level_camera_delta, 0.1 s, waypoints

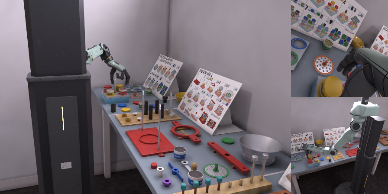R -177 482 1942, 0 100 0, 100 0 -7, 75, tips 19 9 148, 31 103 150, 8 104 150, -13 49 77. Base. Camera 600, 1 29 96, 100 -2 0

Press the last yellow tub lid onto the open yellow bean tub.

R478491437499499500502t500499500i500501500m501500500r500500503 B500500500
